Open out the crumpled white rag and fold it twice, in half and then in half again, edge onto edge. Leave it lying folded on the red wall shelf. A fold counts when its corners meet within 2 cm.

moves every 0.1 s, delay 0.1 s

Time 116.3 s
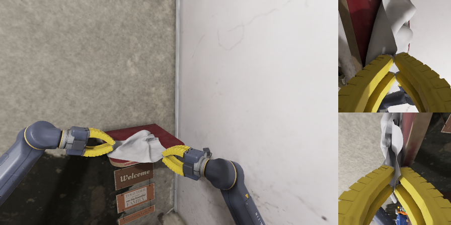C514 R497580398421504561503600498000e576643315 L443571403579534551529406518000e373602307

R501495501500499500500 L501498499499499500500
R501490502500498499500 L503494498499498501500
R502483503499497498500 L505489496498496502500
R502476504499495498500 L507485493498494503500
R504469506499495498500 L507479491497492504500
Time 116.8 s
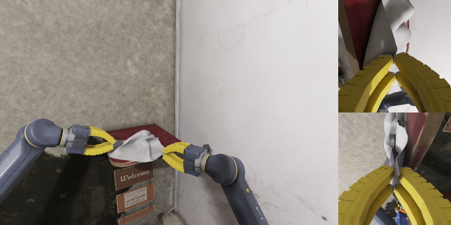C514 R497576399419505559504600497000e578639319 L444569402577536553529407521000e372600308

R505465507499495498500 L508475490496491504500
R507461507498495498500 L508469487496491504500
R509458508498495498500 L508465485496491504500
R510456509499495497500 L509461484496491505500
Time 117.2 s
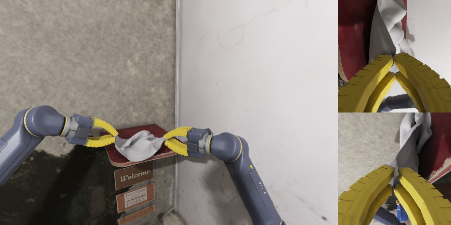C514 R499562401415508552507600496000e581625328 L447559398567543560531410529000e371591310

R510455510499496497500 L509459484495490505500
R511454509499496498500 L509458483496490504500
R511453507499496498500e502455517 L509457482497491503500
R511453504499497498500 L509457481497492502500
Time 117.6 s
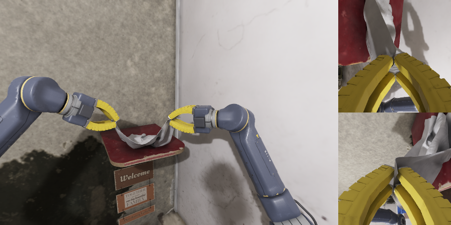C514 R503543405412512546511599494000e584605337 L451542391555551566532414539000e371573313

R511453502499498498500 L509455481497493502500
R512452500499499498500 L509453480497494502500
R512452499499499499500 L509454480498495502500
R511454499500499499500 L509456481498495501500
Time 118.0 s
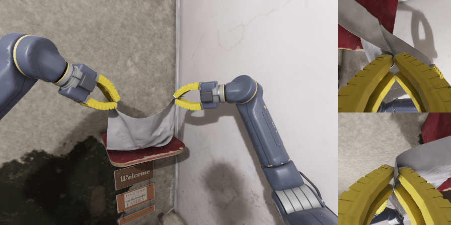C514 R508523407411516542514599493000e586586342 L454523383546555570530416546000e374553315

R510458499500499499500 L508460483499495501500
R507469499e498470502 L506470487499497501500
R505480499e497481501 L504480492499498500500
R501491500500500500500 L501491497
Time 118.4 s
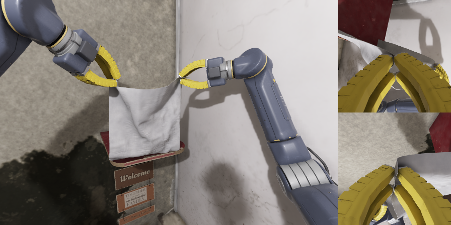C514 R512505406410517541516599493000e587569344 L458506376541557571529418550000e378536314

hold
R500500500 L500500500
hold
hold
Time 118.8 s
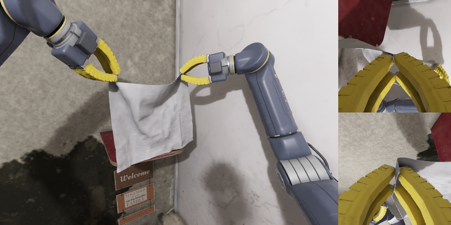C514 R513503406410517541516599493000e586567344 L458504375540558571528418550000e379533313

hold
hold
hold
hold
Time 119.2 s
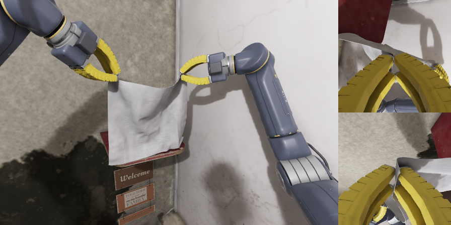C514 R513503406410517541516599493000e586567344 L458504375540557571528418550000e379533313

hold
hold
hold
hold
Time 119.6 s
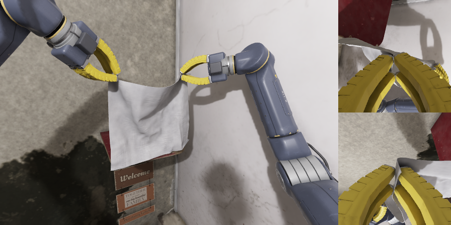C514 R513503406410517541516599493000e586567344 L458504375540557571528418550000e379533313

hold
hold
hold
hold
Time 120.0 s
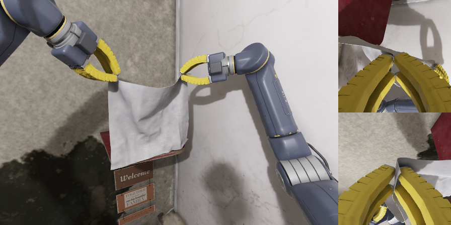C514 R513503406410517541516599493000e586567344 L458504375540557571528418550000e379533313

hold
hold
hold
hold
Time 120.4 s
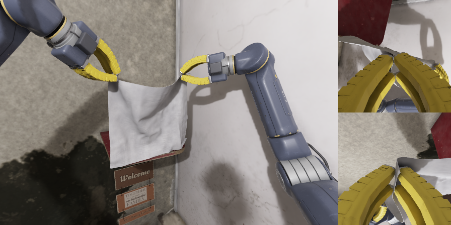C514 R513503406410517541516599493000e586567344 L458504375540557571528418550000e379533313

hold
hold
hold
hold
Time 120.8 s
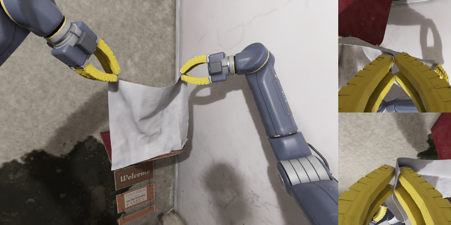C514 R513503406410517541516599493000e586567344 L458504375540557571528418550000e379533313

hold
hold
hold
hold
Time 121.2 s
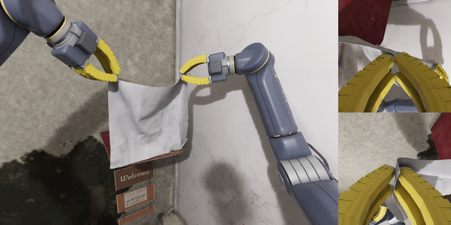C514 R513503406410517541516599493000e586567344 L458504375540557571528418550000e379533313

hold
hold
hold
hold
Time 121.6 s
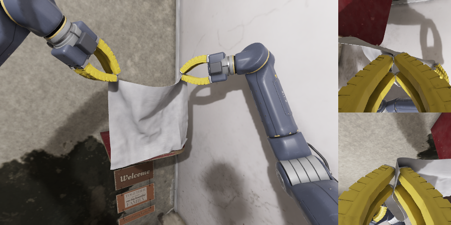C514 R513503406410517541516599493000e586567344 L458504375540557571528418550000e379533313

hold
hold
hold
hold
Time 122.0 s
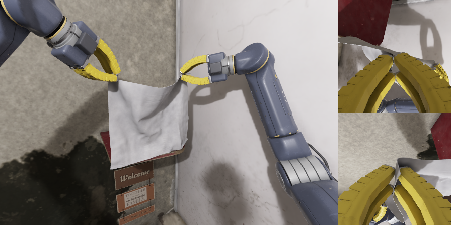C514 R513503406410517541516599493000e586567344 L458504375540557571528418550000e379533313

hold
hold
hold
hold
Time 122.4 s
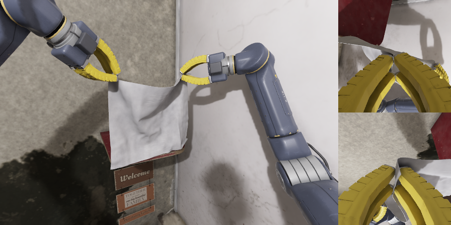C514 R513503406410517541516599493000e586567344 L458504375540557571528418550000e379533313

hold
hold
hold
R502505498500499501500 L498506497
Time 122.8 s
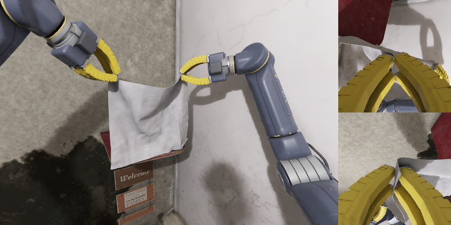C514 R513503406410517541516599493000e586567344 L458504375540557571528418550000e379533313

R504512495501498502500 L497513493
R505525494502498504500 L495525491500501500500
R506535494502498505500 L494535490500503500500e485532499
R504546496501498504500 L495546493500503500500
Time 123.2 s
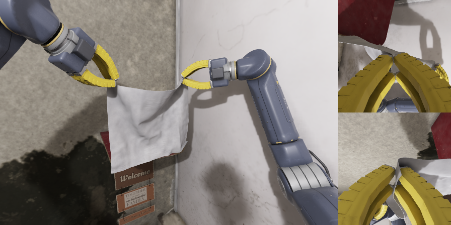C514 R514508404409514539513599495000e588575343 L457509372541557571528418550000e376538313

R503551498501498503500 L497552496500503500500
R501554499501499502500e501551487 L498554497500503501500
R500555501e499549486 L498555499499503501500
R497552504500500501500 L497552502499503500500
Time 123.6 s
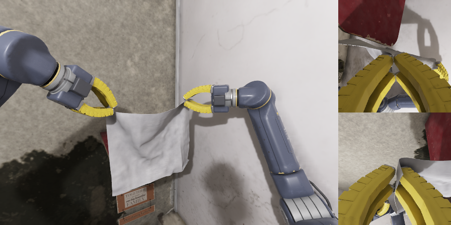C514 R516529403408509538508600497000e590596339 L455530370543557570530418548000e369556312

R496548508 L495548506
R491539517499501498500 L490539515
R486530526499503496500 L486530524
R482522534498505496500 L482522533
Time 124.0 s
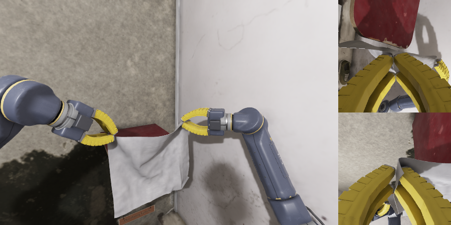C514 R514549407408509539508600496000e589611334 L453550373545557568531418548000e365572309

R480518539497505495500 L480518538500499500500
R479515541497506495500 L479515539
R479514541498507495500e474484512 L479514539500498500500
R480510540498507495500e472483511 L478510539
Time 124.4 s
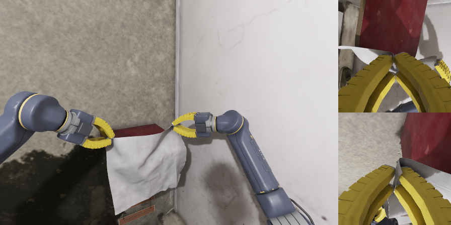C514 R505557422412516544514599492000e581606337 L445559388545558568531418548000e365579308

R480505539498508496500 L479506539500498500500
R480499539499509497500 L479499539501497500500
R480495538499510498500 L480494538501497500500
R481492538499510498500 L480492538501497501500
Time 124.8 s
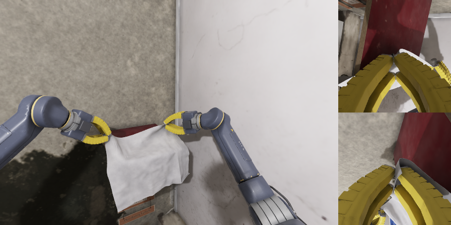C514 R497561439418522552519598488000e569598342 L436561405543558569530418549000e368580310

R481490537499510499500 L480491537501497501500
R483486534501510500500 L482487534
R485482530502510502500 L484483530500498500500
R489477524504510504500 L488476523
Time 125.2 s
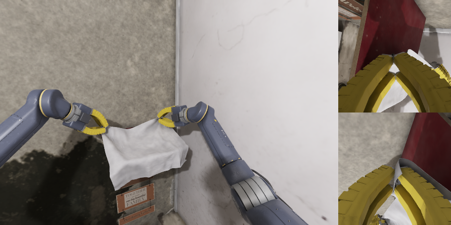C514 R489557454425523562518597485000e557585346 L428558420541558570529418550000e374574315

R491472518506509505500 L491471517
R493469514506509506500 L493469514501499500500
R495470513506508506500 L493472512
R496477510505506505500 L496479509
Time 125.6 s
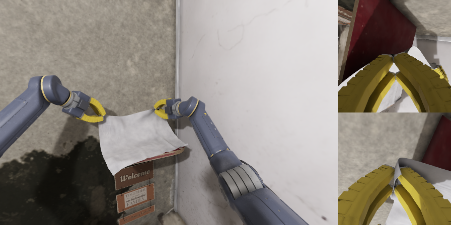C514 R485547463432514572510599490000e548577347 L423548429540558571528419551000e379564320

R498485506503504503500 L497486506
R498493503502502502500 L499493503
R499497501
hold
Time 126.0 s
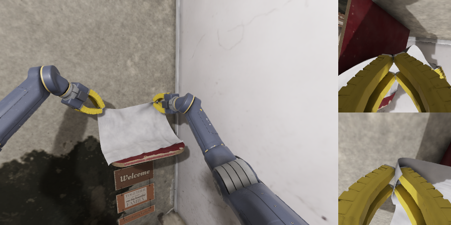C514 R483540466436507577505600494000e544573346 L422541431540558571528418550000e383557321

hold
hold
hold
hold
hold
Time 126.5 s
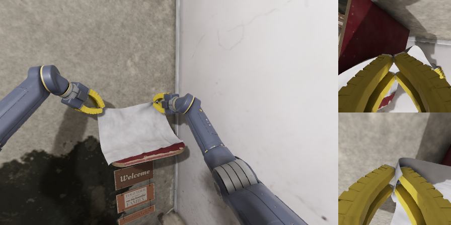C514 R484540466436507577504600495000e544574346 L422541431540558571528418550000e383557321

hold
hold
hold
hold
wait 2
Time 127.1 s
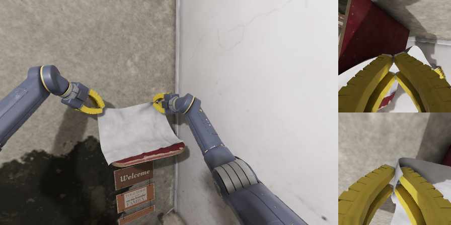C514 R484540466436507577504600495000e544574346 L422541431540558571528418550000e383557321

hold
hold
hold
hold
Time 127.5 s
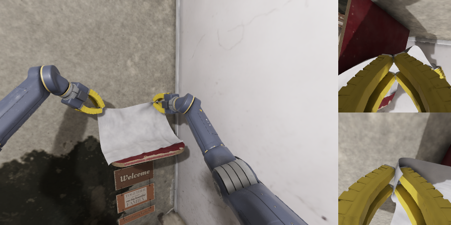C514 R484540466436507577504600495000e544574346 L422541431540558571528418550000e383557321

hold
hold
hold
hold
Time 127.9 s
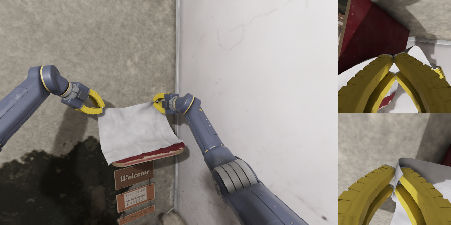C514 R484540466436507577504600495000e544574346 L422541431540558571528418550000e383557321

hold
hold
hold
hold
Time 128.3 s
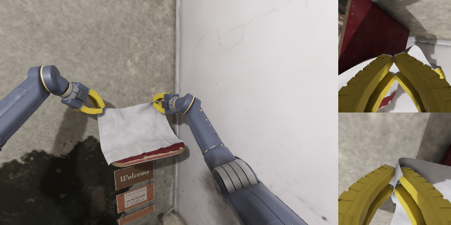C514 R484540466436507577504600495000e544574346 L422541431540558571528418550000e383557321

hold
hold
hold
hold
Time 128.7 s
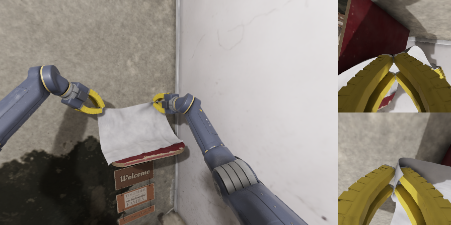C514 R484540466436507577504600495000e544574346 L422541431540558571528418550000e383557321

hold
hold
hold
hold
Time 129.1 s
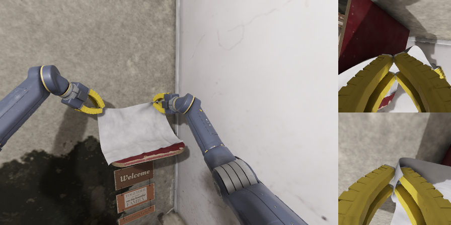C514 R484540466436507577504600495000e544574346 L422541431540558571528418550000e383557321

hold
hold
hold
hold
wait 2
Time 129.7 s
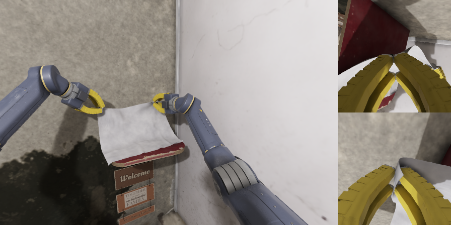C514 R484540466436507577504600495000e544574346 L422541431540558571528418550000e383557321

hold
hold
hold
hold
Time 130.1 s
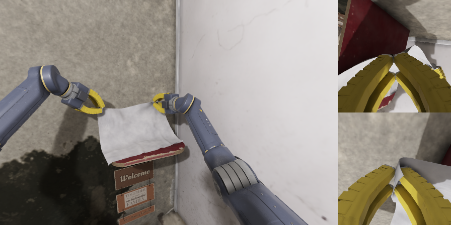C514 R484540466436507577504600495000e544574346 L422541431540558571528418550000e383557321

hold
R501503500499499499500 L502503497
R502507499498499498500 L504508494
R504513498497499497500 L506514490
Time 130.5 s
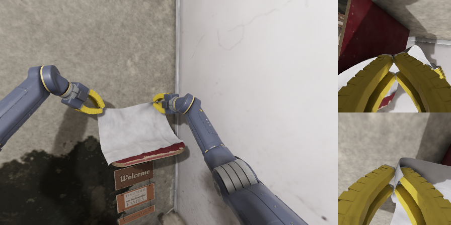C514 R484540466436508576505600494000e544573346 L422541431540558571528418550000e382558321

R505519497496498497500 L509518486
R508520495495496496500 L512520481
R510519491495495495500 L515518477e488524492
R514516486495495495500 L517515473
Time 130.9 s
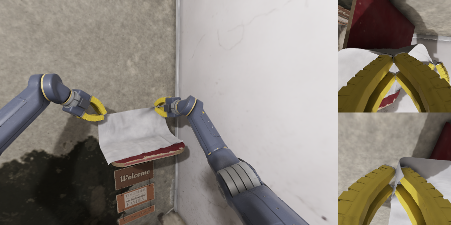C514 R486547464434515574510599489000e548576347 L426548425540558571528418550000e377566318

R515515482495495495500e520515499 L520513471500501499500
R517515478495494496500 L520513470501502499500
R518517475496494496500 L520515470502503499500
R519518475497495497500 L520517471502503498500
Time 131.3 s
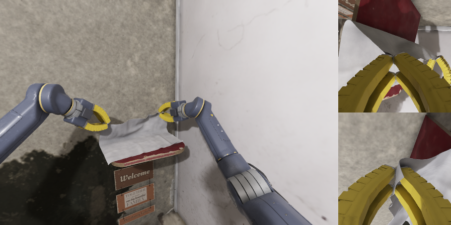C514 R492553457430524568517597483000e557583346 L434554413541556572528417549000e372575314

R518520474498495498500 L519519471503503498500
R515522475498496498500 L516521474503504498500
R514523477498496498500 L514522476503504498500
R512522479 L513522479502503498500
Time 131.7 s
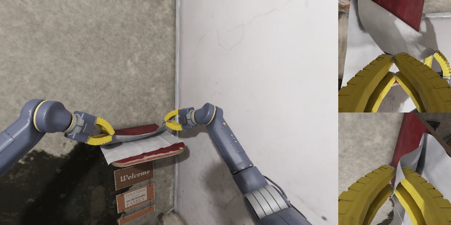C514 R500562446428529563522596481000e568594344 L441562401545552573528415544000e368585309

R511522481499498499500 L511522482502502498500
R509520484 L509520485
R507518487 L507517487501501499500
R505513490e504516493 L506512491501501499500
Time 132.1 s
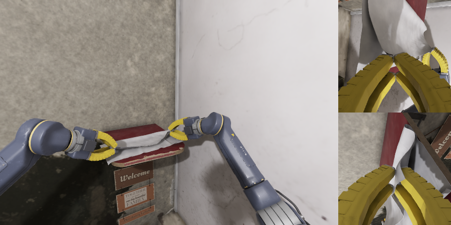C514 R504571438427531560524595481000e577604340 L446571393548549573527413541000e366595304

R504509494e502511495 L503509494501501499500
R501504497 L501505497
L501502499500501500500
hold
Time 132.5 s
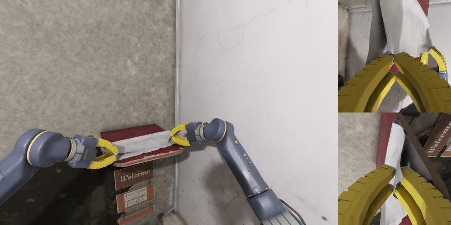C514 R506575435426531560524595481000e578609337 L448575390549547573526412539000e365599302

hold
hold
hold
hold
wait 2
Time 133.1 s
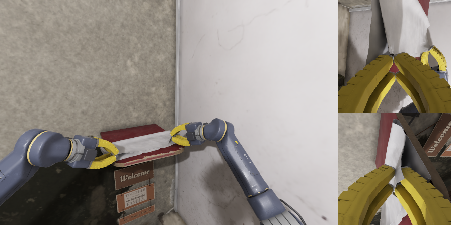C514 R506575435426531560524595481000e578608337 L448575390550547573526412539000e365599302

hold
hold
hold
hold
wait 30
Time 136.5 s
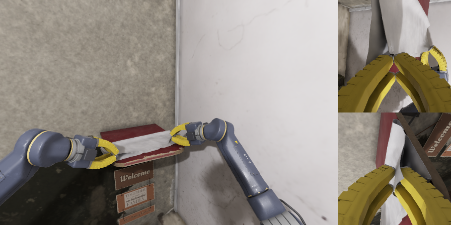C514 R506575435426531560524595481001e578608337 L448575390550547573526412539000e365599302

hold
hold
hold
R500500499 L500500498
R500500498 L501501495
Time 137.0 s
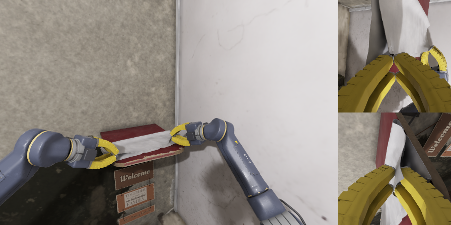C514 R506575435426531560524595481001e578608337 L448575390550547573526412539000e365599302

R500499498 L502500495
R500498499500500500517 L502498496500500500518
R501497500 L501497498
R501497499 L500497499
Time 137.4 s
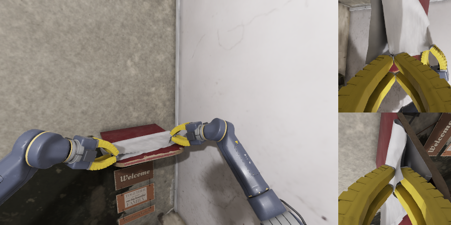C514 R506574434426531560524595481000e578609337 L449575388550547573526412539000e365599302

L499498500
R501499499 L499499499
R507499494 L495499493
R513499489 L492499487
